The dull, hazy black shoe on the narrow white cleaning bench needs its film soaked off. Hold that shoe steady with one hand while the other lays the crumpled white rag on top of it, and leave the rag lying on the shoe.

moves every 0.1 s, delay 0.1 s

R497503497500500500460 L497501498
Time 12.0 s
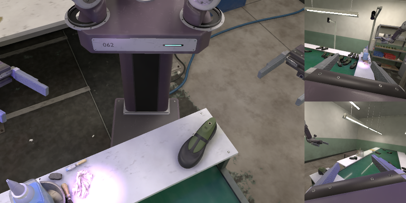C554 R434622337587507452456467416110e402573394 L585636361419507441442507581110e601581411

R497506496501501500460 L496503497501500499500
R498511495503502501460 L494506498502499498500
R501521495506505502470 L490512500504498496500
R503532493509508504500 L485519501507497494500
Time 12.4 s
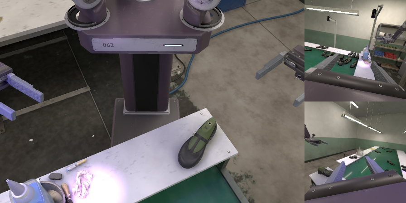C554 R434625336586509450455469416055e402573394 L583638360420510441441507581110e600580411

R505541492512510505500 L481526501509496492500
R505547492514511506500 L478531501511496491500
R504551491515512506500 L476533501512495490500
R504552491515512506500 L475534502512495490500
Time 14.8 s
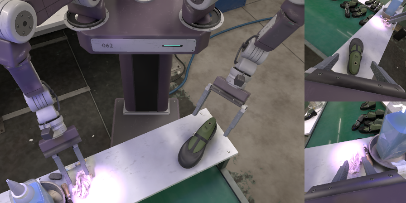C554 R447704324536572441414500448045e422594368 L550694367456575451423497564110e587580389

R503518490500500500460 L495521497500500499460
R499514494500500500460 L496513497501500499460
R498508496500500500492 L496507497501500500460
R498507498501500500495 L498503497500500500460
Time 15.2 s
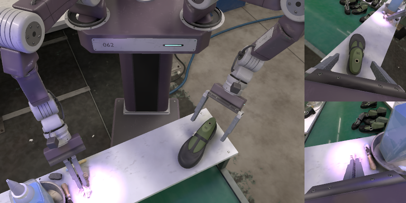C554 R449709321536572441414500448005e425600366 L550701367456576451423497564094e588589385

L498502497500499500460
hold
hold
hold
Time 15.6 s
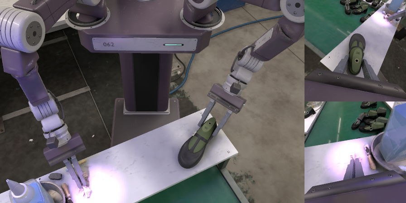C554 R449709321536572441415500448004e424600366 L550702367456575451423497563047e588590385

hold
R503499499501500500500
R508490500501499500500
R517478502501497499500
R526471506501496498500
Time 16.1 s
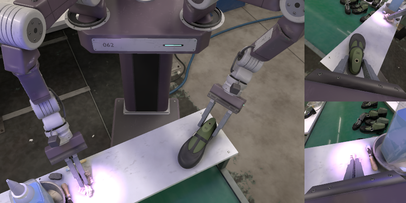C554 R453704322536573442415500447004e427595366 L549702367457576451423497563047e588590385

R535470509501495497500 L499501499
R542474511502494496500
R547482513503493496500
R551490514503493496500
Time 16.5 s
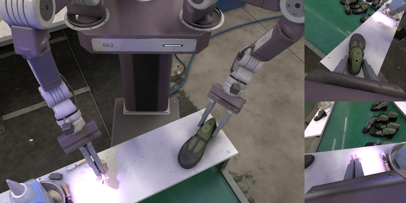C554 R470693327543573447420505441004e439583368 L549702367456575451423497563047e588590385

R553496515502493496500
R554499515502492496500
R554499515503492496500
R554499515503493496500
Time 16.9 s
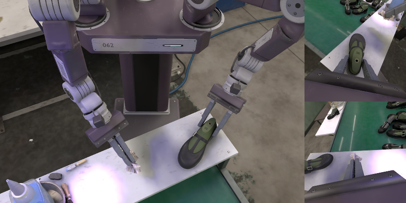C554 R493691334552573454426510433004e454581369 L550702367456575451423497563047e588590385

R554500515503493496500
R553500515502493496500
R552501515502493496500
R550503514502494497500
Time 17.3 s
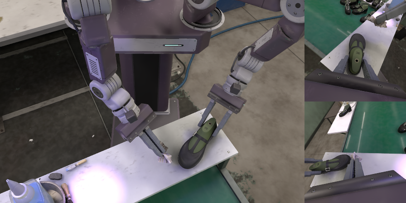C554 R513690341558572461433515428004e466581372 L550702367456575451423497563047e588590385

R547505513502495497500
R541507511502496497500
R530507507501497498500
R518505504501498499500
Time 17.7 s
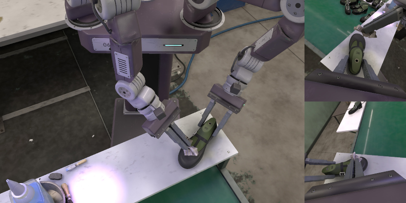C554 R532692347563570467438519424004e479584376 L550702367456575451423497563047e588590385

R508504501
hold
hold
hold
hold
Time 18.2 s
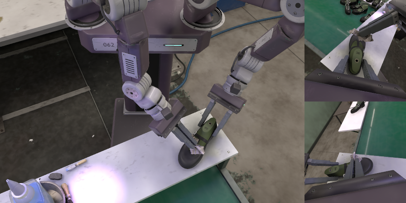C554 R536693348563570468439520423004e483585377 L550702367457575451423497563047e588590385

hold
R498502496
hold
R498502496
R499502497
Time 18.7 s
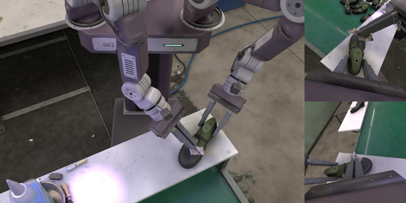C554 R536693348563570468439520423004e482585377 L550702367457575451423497563047e588590385

hold
hold
R499505498
R499509498500500499500
R499513498
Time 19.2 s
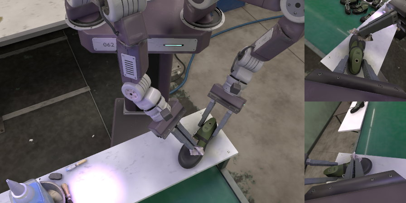C554 R535694348563570468439520423004e482587376 L550702367457576451423497563047e588590385

R499514498
R499513498499500500500
R500511498499500500530
R500508499
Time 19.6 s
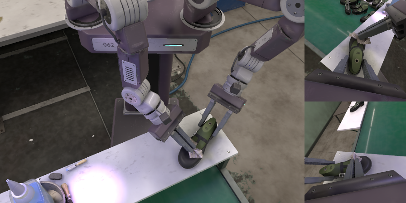C554 R535699348564570467439520423004e483592375 L550702367457576451423497563047e588590385

hold
hold
hold
hold
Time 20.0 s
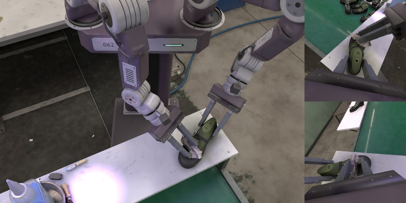C554 R535700348564569467439520423033e483592375 L550702367457576451423497563047e588590385

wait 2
R499497499 L498501498
R497489499500500499517 L499502499500500500540
R493480500 L499502499500500500540
R488474503500500500536 L499501499500500500540
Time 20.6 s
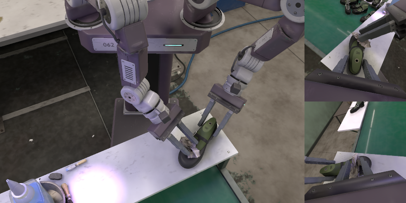C554 R534695348564569467439520423041e482588376 L550702367457576451423497563082e588590385

R482471507 L498501499500500500523
R476470510
R472472512
R472476512 L498501498
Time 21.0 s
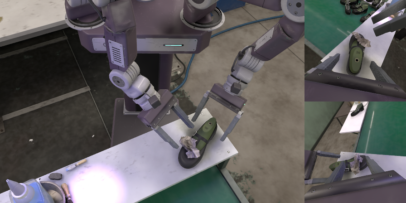C554 R527683352564569467439520423070e477577378 L550702367457575451423497563105e588590385

R478484508 L499497499
R485491504 L500491500
R493496501 L502482502
L504474504
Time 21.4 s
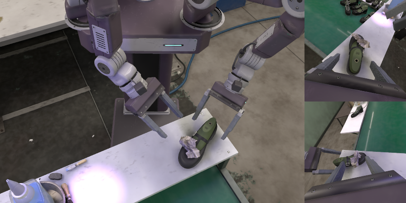C554 R519676356564569467439520423070e469568381 L551697368457576451423497563105e588585388

L506468508
L509466511
L510469512
L509474511
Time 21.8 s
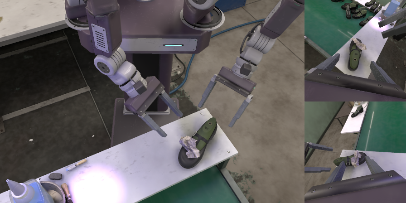C554 R519676356564569467439520423070e469568381 L556683373457576451422497563105e586569400

L506482507
L503490503
L500497500
hold
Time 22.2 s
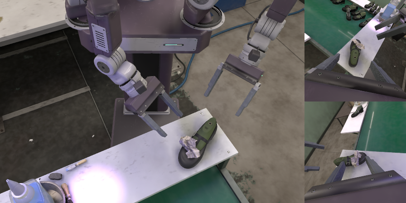C554 R519676356564569467439520423070e469568381 L558676376457576451422497563105e584562406

hold
hold
hold
hold
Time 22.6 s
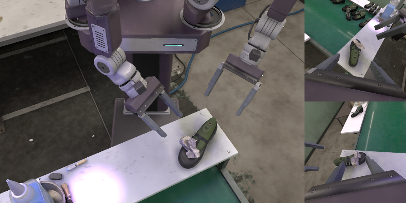C554 R519676356564569467439520423070e469568381 L558676376457576451423497563105e584562406

L497502497
hold
hold
hold
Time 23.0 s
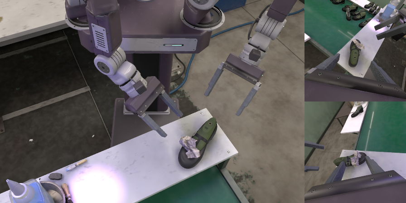C554 R519676356564569467439520423070e469568381 L558676376457576451423497563105e583562406

done
